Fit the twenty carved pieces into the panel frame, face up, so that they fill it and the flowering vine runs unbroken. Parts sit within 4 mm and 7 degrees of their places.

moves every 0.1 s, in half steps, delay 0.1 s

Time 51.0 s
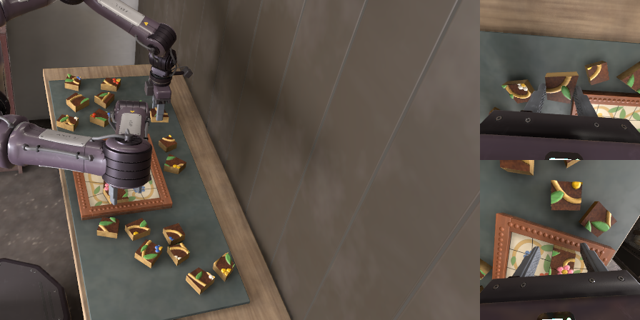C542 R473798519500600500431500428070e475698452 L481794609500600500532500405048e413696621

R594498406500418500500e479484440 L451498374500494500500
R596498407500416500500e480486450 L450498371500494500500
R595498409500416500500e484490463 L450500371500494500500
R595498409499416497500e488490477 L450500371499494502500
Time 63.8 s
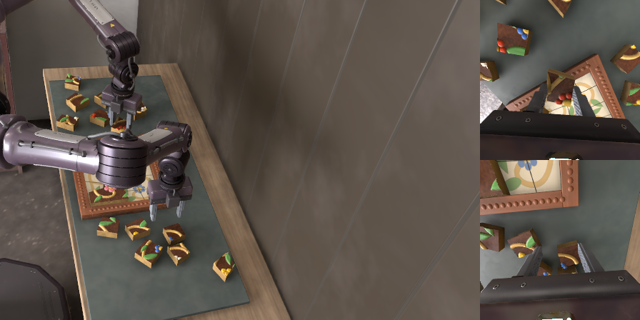C542 R502800506500600501593500538063e473693447 L457794587500600500593500464044e404695629

R515508485499488497500e502518497 L525502395500578500500
R502502497501496498500e502514501 L523506401500574500500
L517510420498558499500
L512512445498540499500
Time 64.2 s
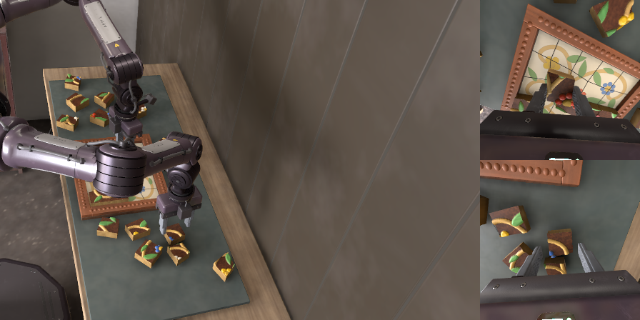C542 R507802501500600500587500549063e473696445 L463795564499600501557501418044e419693613

L506510473498522499500
R498498503 L499506493500508500500
hold
hold
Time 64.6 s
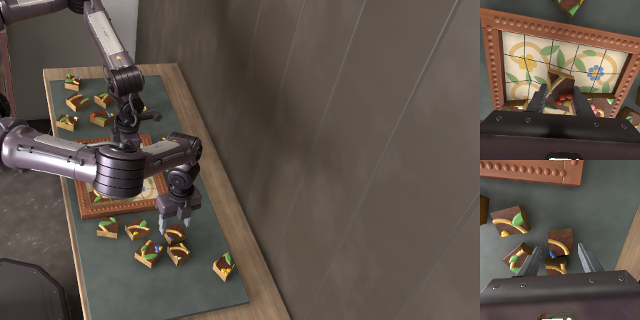C542 R507802501500600501587500549063e473696445 L465798556499600501540501408044e423694606

hold
hold
hold
R496498503 L496498503
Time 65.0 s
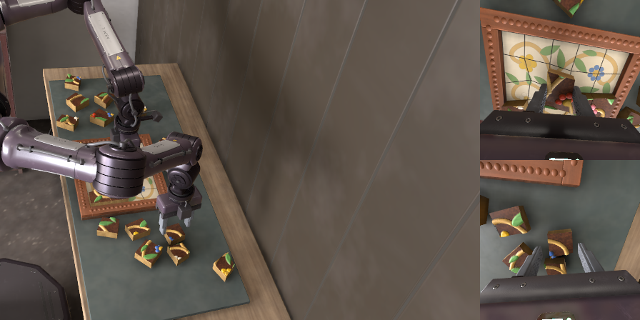C542 R507802501500600501587500549063e473696445 L465798556499600501540501408044e423694606

R495496504 L495498504
hold
hold
hold
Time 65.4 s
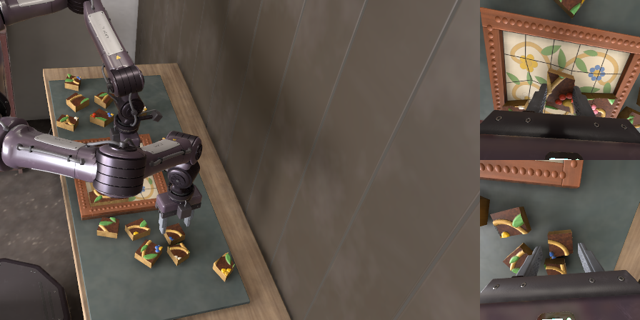C542 R506802502500600501587500549063e473696445 L465798556499600501540501408044e423694607

L499500502
R497500501 L498502503
R499504502 L496506503
R499508502 L497512501
R499514502 L497516501
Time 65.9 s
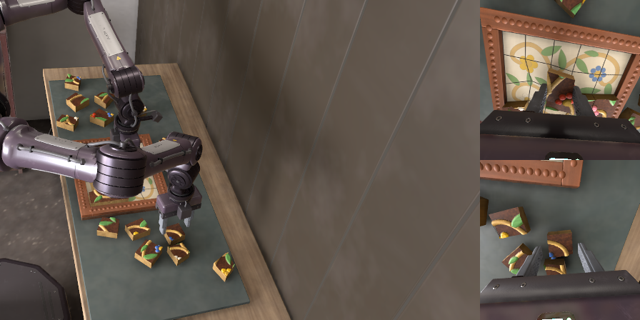C542 R507803502500600501587500549063e473696446 L465799556499600501540501408044e423695607

R497520501 L497518501
R496520503 L496522500
R497516501498502499473 L494522499501500498510
R497510501 L496514500
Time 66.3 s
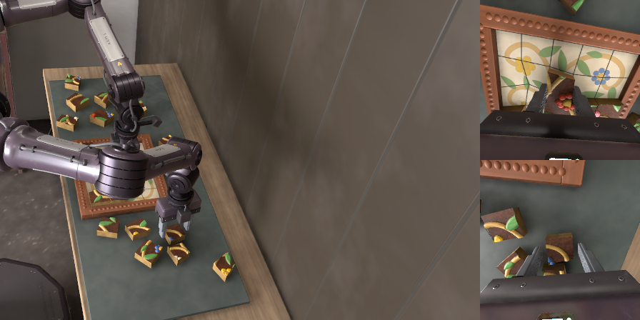C542 R507807502500600500587500549063e473698447 L465804556499600501540501408044e423697606

R497504501500500500500 L497506501
L497500501
hold
hold
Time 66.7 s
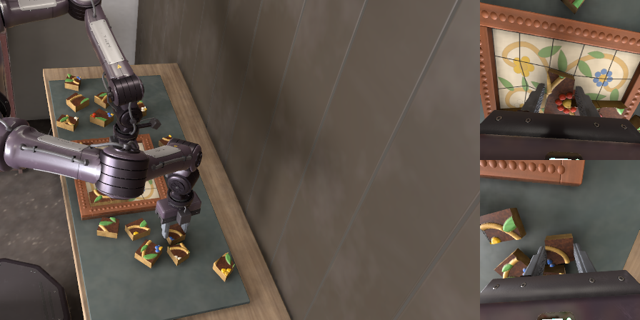C542 R507808502500600500588500548047e474699448 L464805556500600501540501408054e424699606

hold
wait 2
R496488500 L497490501
R496474500 L497482501
R497450501 L498470503498502499500
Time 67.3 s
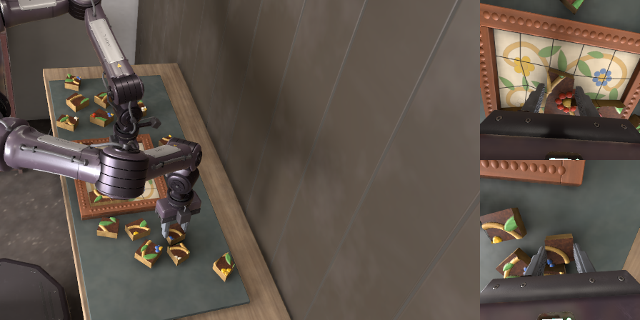C542 R507807502500600500588500548046e474699447 L465804556500600501540501408054e424698606

R496432503500504500500 L501464507500508500506
R491442511500514500500 L512474523500520500500
R487466520500526500500 L527490538500536500500
R479484534499546502500 L545498559500556500500e497478496
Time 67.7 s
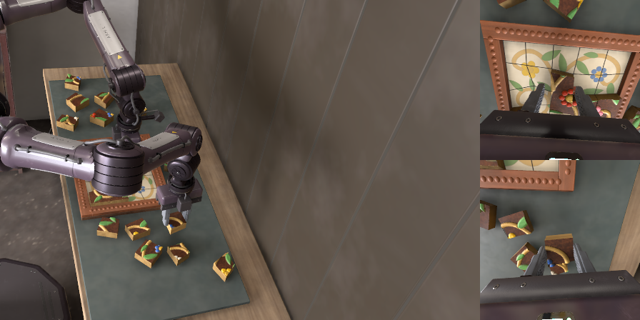C542 R506795503500600501591499542046e472694445 L467798559500600501530501404054e422694607

R472496546497564501500 L557500575499572502500
R466498552498574499500 L563498583500578500500
R463498555501580498500 L562498585498582499500e507506492
R463498555501582498500 L562500583498582499500e509530496
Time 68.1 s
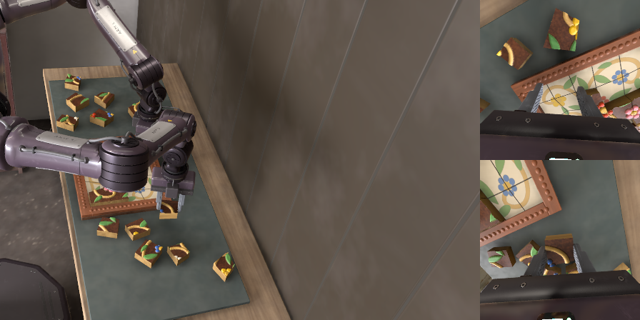C542 R500794513500600500600500494046e474696449 L480798576500600500476500403060e422690606

R462498556500584500500e509512546 L556504580500578500500e515544490
R463498557500584500500e507500550 L548512566501566498500e516544484
R466498557500582500500e506502551 L535516547501548498500e516540479
R465502554500580500500e503500552 L517514528500528500500e514532483
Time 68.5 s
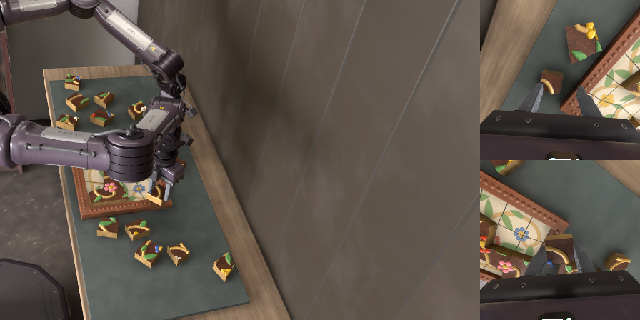C542 R493794526500600500577500436046e475698458 L492800591500600500430500428060e424697605

R466506548500574500500e502502549 L506506510500512500500e510524487
R473510535500556500500e502512538 L499502502501504498500
R482512524501538498500e501520526
R490510513501522498500e501514514
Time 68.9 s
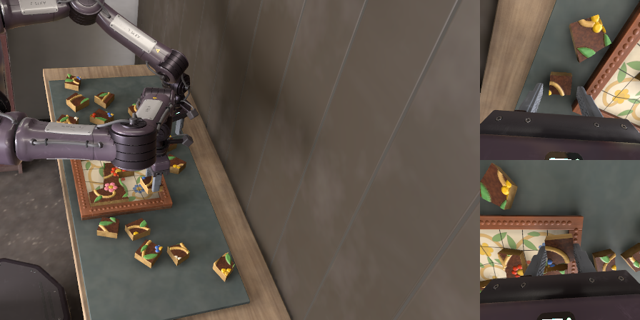C542 R487796535500600500538500408046e476699467 L494802594500600500424500435060e425701603

R495506504 L496500500
R498502499500502500500
hold
hold
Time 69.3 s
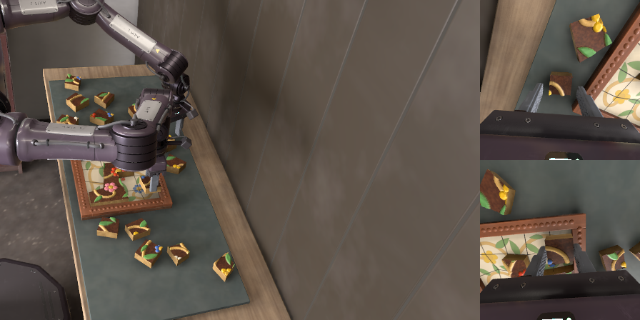C542 R486798536500600500532500405046e476701469 L494802594500600500424500435060e425701604

hold
hold
L497498498
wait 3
R499500497
R499502497 L496500500
R498508499 L495504497500498500500
R498512499 L495508497
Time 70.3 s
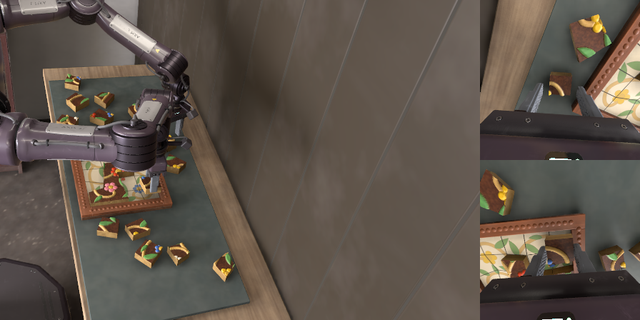C542 R486798536500600500532500405046e476701468 L494802594500600500424500435060e425701604

R498516499 L497514498
R498518499 L497518501
R498520499 L497520501
R501522498500500500510 L496516500500500500473
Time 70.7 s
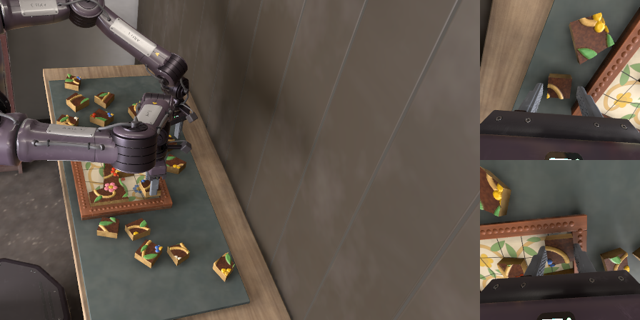C542 R486802536500600500532500405046e476703469 L494805594500600500425500434060e426703603

R501514498 L497510498
R501504498 L498504499
R498500499
hold
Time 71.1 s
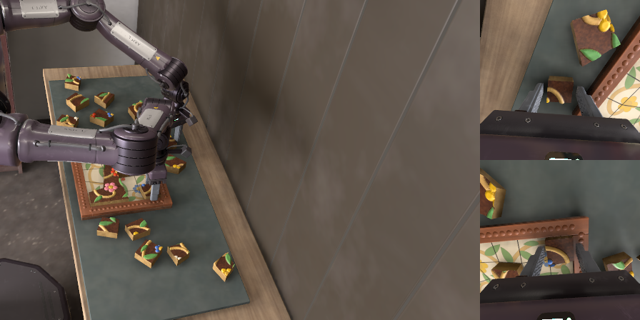C542 R487805536500600500532500405056e476704470 L494808594500600500425500434052e426705602

hold
L496498500
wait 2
R498490499 L496488500
R498480499 L496474500
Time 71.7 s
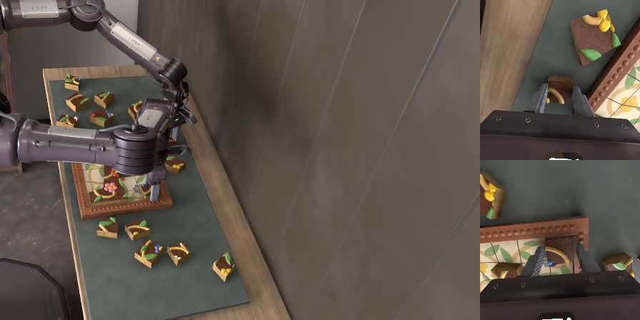C542 R487805536500600500532500405056e476705470 L494808594500600500425500434042e426705602

R495468497500502500500 L496450500
R491464491500504500500 L494436499500496500500
R477474471500508500500 L492444498500486500500
R461488451500512500500 L489466496500472500500
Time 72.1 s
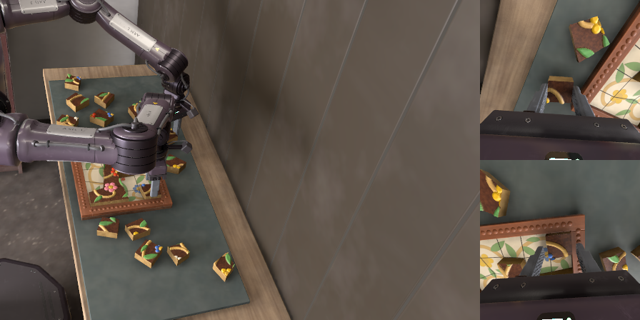C542 R486800535500600500531500405056e476702467 L494799594500600500426500433042e424699604

R444498423500520500500e494498428 L482486495500452500500
R430500404500526500500 L477494492500436500500
R422502397500528500500 L472498489500426500500
R425508401499526502500 L472500489500420500500
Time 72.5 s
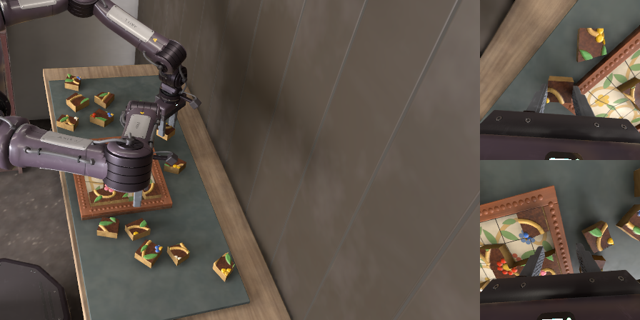C542 R475798520501600500517500401056e475701451 L491795593500600500452500412042e422698608

R440514423499522502500 L471500491499418502500
R458516449499516502500 L472500493499418502500e490510517
R478512474 L472500493500418500500e490498513
R491508491 L473500492500416500500e493492508
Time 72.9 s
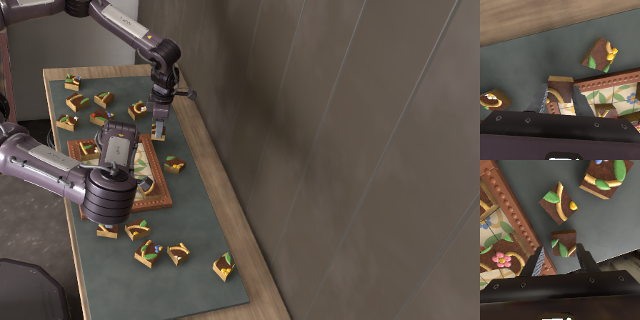C542 R463801502500600500500500400056e469704435 L485795590500600500511500401042e419701614

L473498492500416500500e492498510
L473498492500418500500e492494510
L471498491500418500500e492500509
L471498491500418500500e493496508
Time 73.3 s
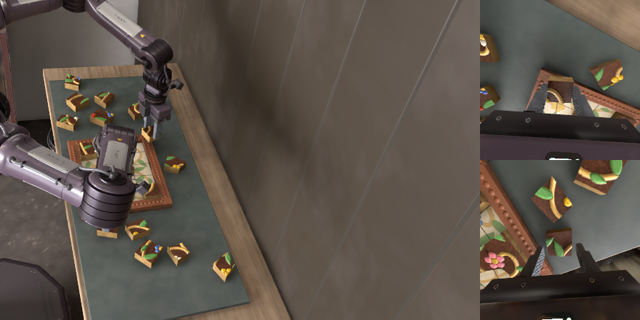C542 R462802501500600500500500400056e469705434 L480795588500600500568500426042e416699617

L471500491500418500500e493502508
L473498492500416500500e493500508
L473502492500418500500e494500506
L475504491500424500500e492506510
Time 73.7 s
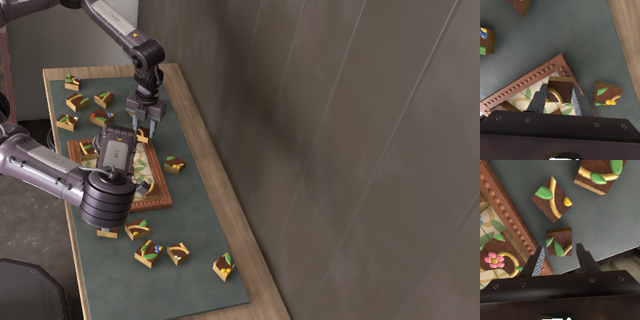C542 R462802501500600500500500400056e469705434 L474795586500600500598500480042e414699620

L477510492500440500500e492514510
Re503496506 L482512495500456500500
L491510500500474500500
L496506500
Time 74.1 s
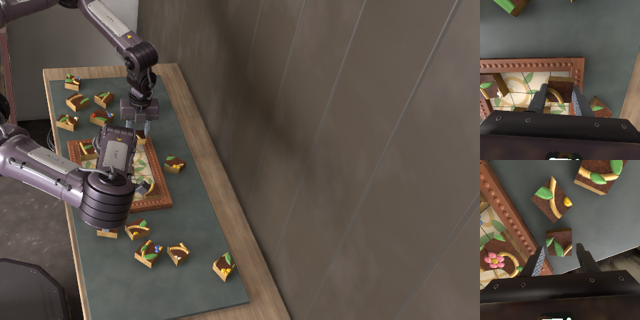C542 R462802501499600500500500400056e469705434 L470797584500600500596500526042e412700622

L496504500500498500500
hold
hold
hold
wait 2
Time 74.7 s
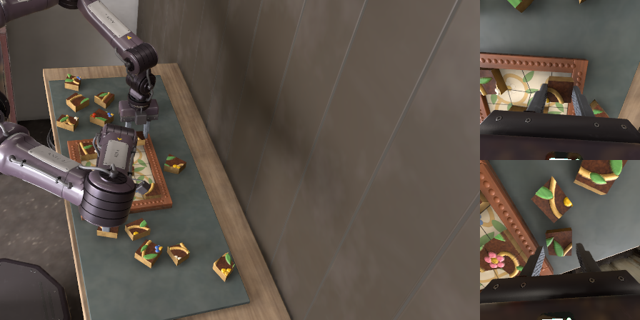C542 R462802501500600500500500400056e469704434 L469798584500600500595500531042e412701622

hold
R497498501501502498500 L499500502
R497500501 L499502502
R497504501500502500500 L497508501
R497508501 L498512499
R497514501500502500500 L498516499
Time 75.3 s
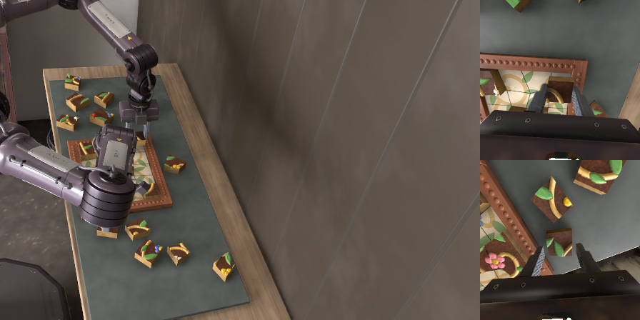C542 R462802501500600500498500400056e469704434 L470799585500600500595500531042e412701622

R498520499 L497518501
R498520499 L498522503
R498516499 L498522503
R497510501 L499514502
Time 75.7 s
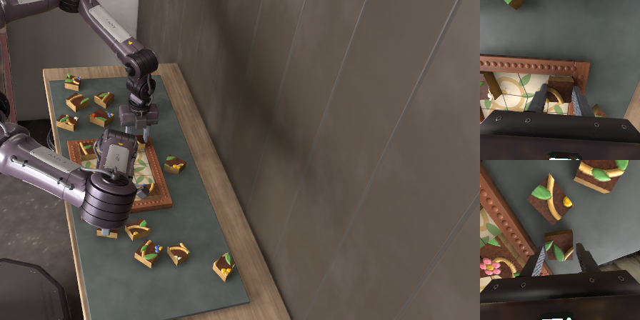C542 R462806501500600500497500400056e469706435 L470803585500600500595500531042e413704621

R497506501 L499506502
hold
hold
hold
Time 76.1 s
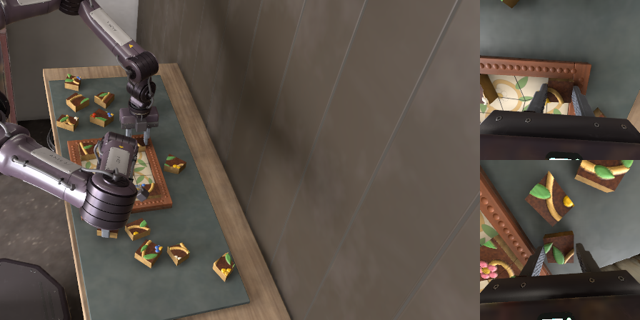C542 R462808501500600500497500400056e470707435 L470805585500600500595500531042e413705621

hold
hold
R497498501
hold
hold
R499498502500500500482 L497498501500500500510
hold
R497498501
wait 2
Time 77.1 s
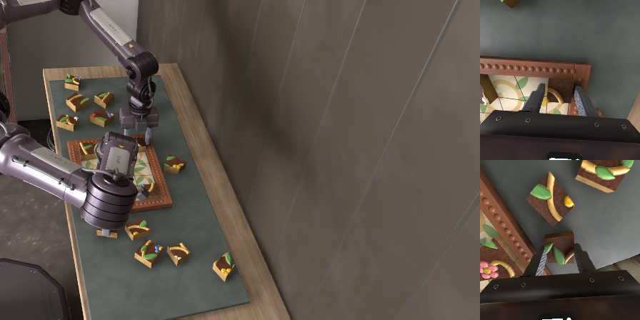C542 R462808501500600500498500400048e470707435 L470805585500600500595500531052e413705621

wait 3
R497488501 L497490501
R497474501 L497482501
R497450501 L496470503
R498434503 L494464510500498500517
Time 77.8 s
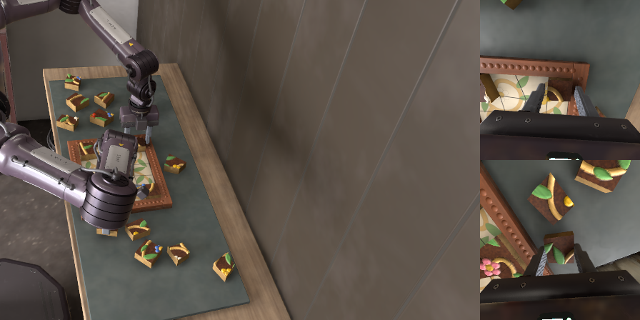C542 R462806502500600500498500400048e469706435 L470803585500600500595500531052e413704621

R503444523498496499500e509470521 L493472533500494500500
R509466546498494499500e521464553 L491488561500490500500
R518484579500490500500e528468585 L488498596500486500500
R527494607500484500500e531482609 L485500622498482499500
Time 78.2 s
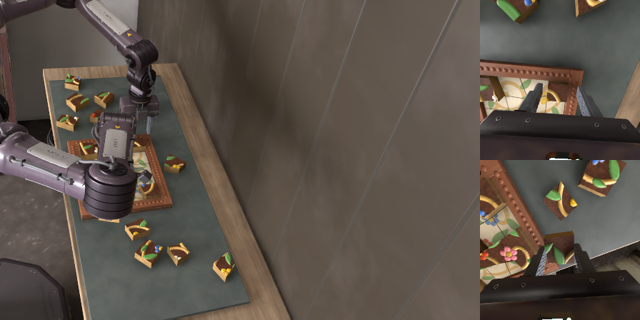C542 R463795506500600500500500400048e471700439 L469798592500600500594500535067e409702625

R529498624500482500500e525494624 L480504631498482499500
R530498631500482500500e515500625 L481506624500482500500
R531498629502480501500e502506627 L485510601502484501500
R531502625503480499500e492504621 L489514574502488501500
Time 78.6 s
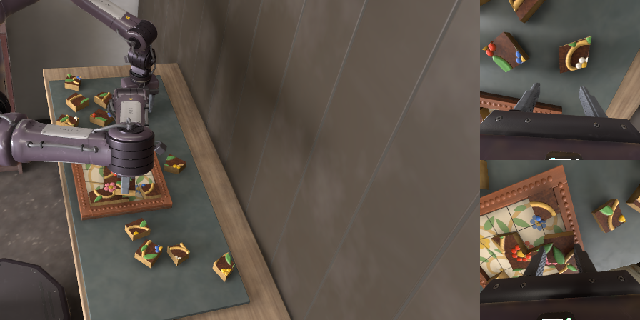C542 R470794532500600499512499401048e476697464 L466799619500600499588500547069e398701633

R528508610503484499500 L491514541
R524512589501486498500 L496506516501498498500
R514512556501490498500 L499500502501498498500
R508510527
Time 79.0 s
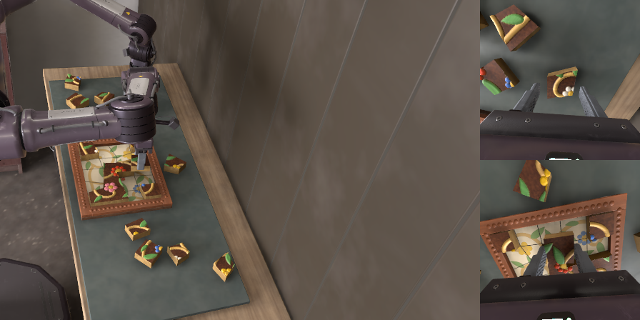C542 R476796557499600499525500403048e473699488 L464802631500600500585500552069e396703635

R503504506
hold
hold
hold
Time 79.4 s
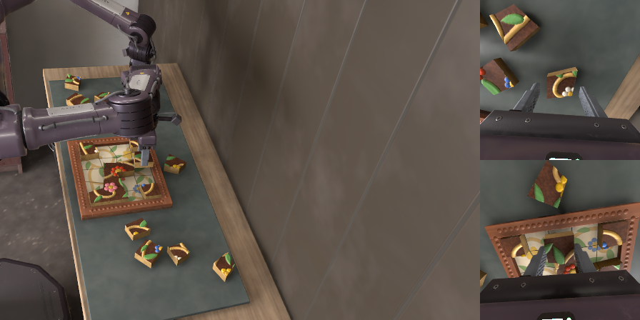C542 R477797561500600500527500404048e472700492 L464802631500600500585500552069e396703635

hold
hold
R500500496 L498498495
R499500493 L499498493
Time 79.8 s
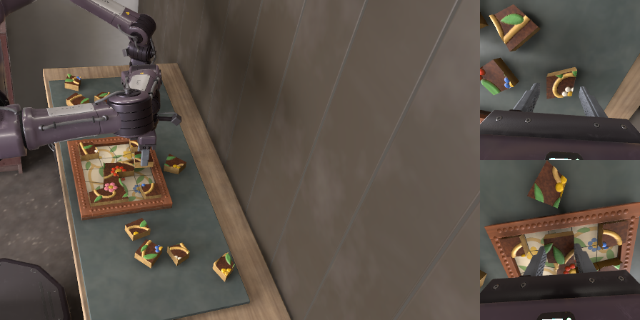C542 R477797561500600500527500404048e472700492 L464802631500600500585500552069e396703635

hold
hold
R499498497
hold
hold
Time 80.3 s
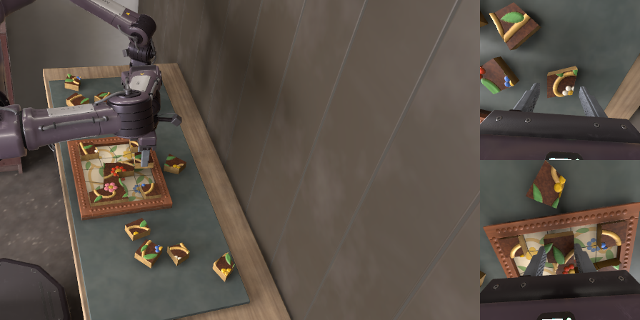C542 R477798561500600500527500404048e472700492 L465802630500600500585500552069e396703635

R500500496
R500504496 L499500497
R497510496 L499504497
R497514496 L499510497500502500500
R497516496 L498516499
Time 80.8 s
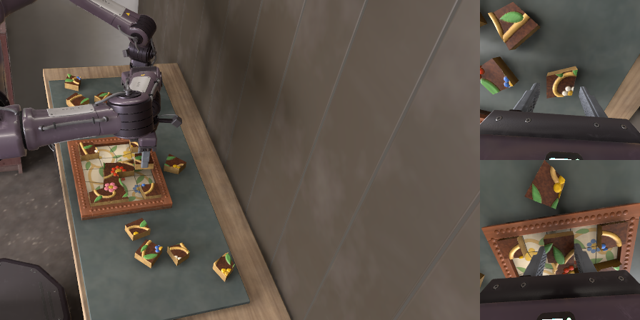C542 R477799560500600500527500404048e472701492 L465803630500600500585500552069e396703635

R497518498 L498520499
R498522499 L497518496
R498520499500500500510 L499512497500500500473
R498512499 L499506497
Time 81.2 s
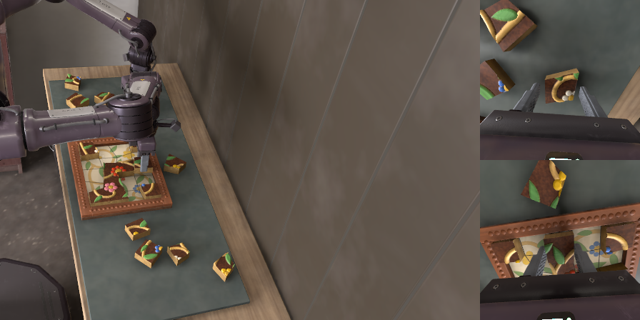C542 R477803560500600500527500404048e472703493 L465807630500600500586500552069e397705634

L497502496
hold
hold
hold
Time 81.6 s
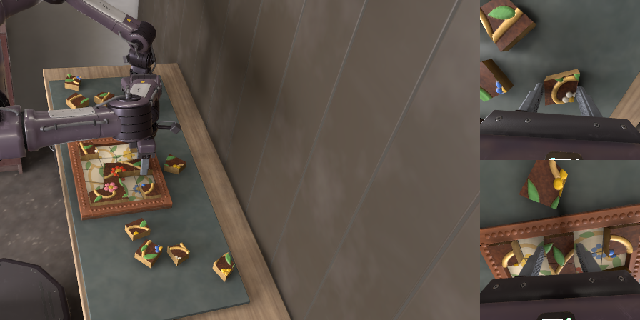C542 R477805561500600500527500404058e471704494 L465808630500600500586500552053e398706634

hold
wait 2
R497490496 L498488499
R497480496 L498474499
R501470498 L497450496
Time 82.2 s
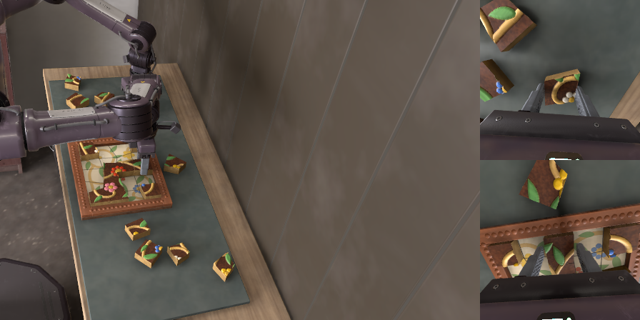C542 R477805561500600500527500404058e471704493 L465808630500600500586500552052e397706634

R509464500500506500510 L497434494500502500500
R529474509502522501500 L494444483500514500500
R556490520500538500500 L488466468500528500500
R578502528500552500500 L484484447502546501500e501484498
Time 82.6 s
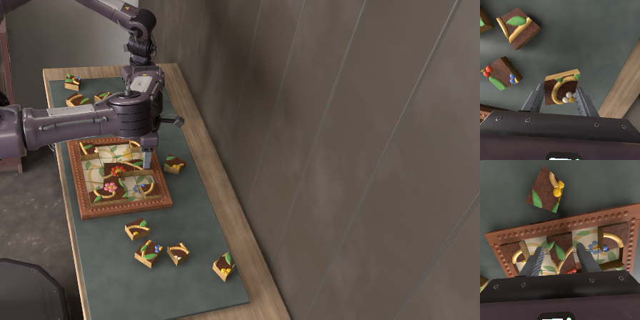C542 R480798562500600500520500402058e471701493 L464796629500600500588500548052e395700636

R588510531500560500500e465524570 L477494430502564501500e505484496
R576516524500552500500e457526577 L473498416500576500500e507486492
R554512519501538498500 L469498412499580502500e511488492
R527508508502520497500 L468496409500582500500e519484486
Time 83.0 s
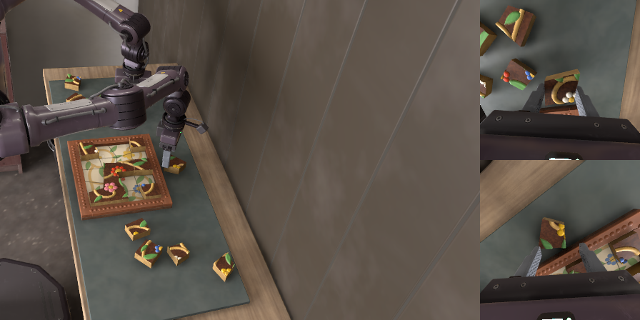C542 R498801568499600500480499402068e465706506 L460795615500600500600500505052e394697636

R509502500 L468498409500582500500
R500500496501502498500 L470498410500580500500
L470500410499580502500
R496500495500500500500 L471500413499580502500
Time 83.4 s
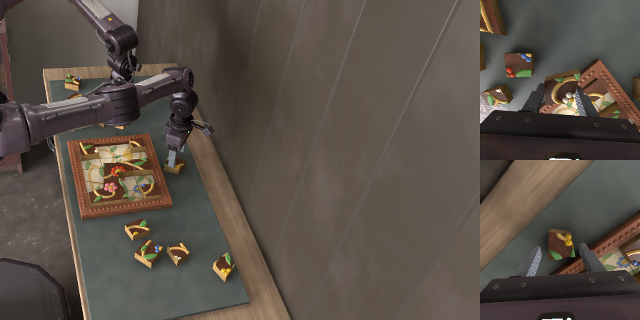C542 R502802570500600500471500404068e462709510 L453794596500600500584500445052e398694633

L473502416500578500500
L477508430500564500500e532492475
L480514445498548499500e527498476
L488512468498528499500
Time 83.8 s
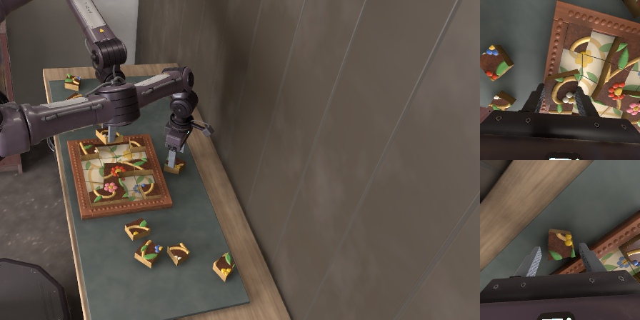C542 R502802570500600500471500404068e462709510 L448796579500600500541501409052e405692627

L494506485500512500500
L497502494
hold
L498498499500500500500
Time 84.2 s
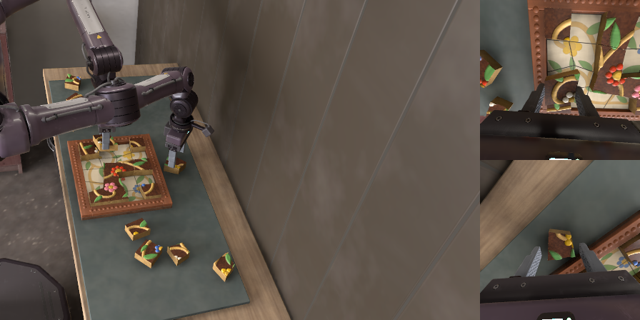C542 R502802570500600500471500404068e462709510 L446798574500600500528500404052e407692625

hold
hold
L499498497
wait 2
R494498494
hold
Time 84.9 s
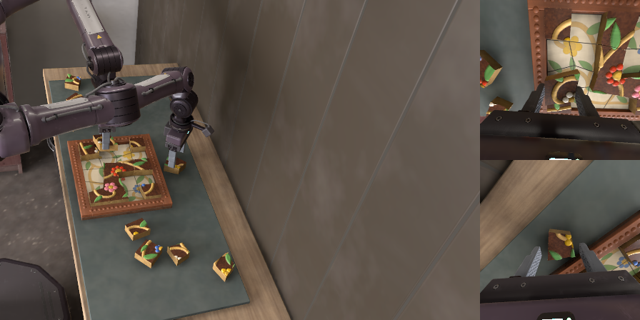C542 R502802570500600500471500404068e462709510 L446798574500600500528500404052e407692625

hold
R498498495
hold
hold
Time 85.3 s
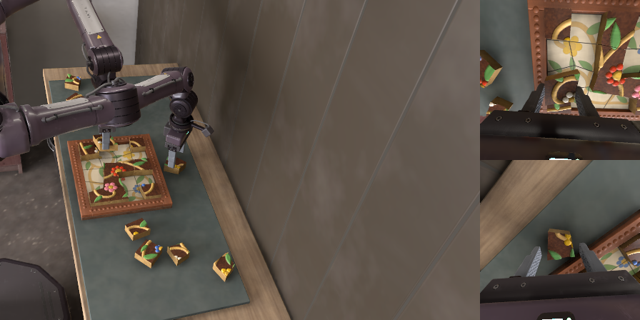C542 R502802570500600500471500404068e462709510 L446798574500600500528500404052e407692625

L499500497
R496502495 L499506497
R496506495500502500500 L498510499
R497510496 L498514499
R497516496 L498516499
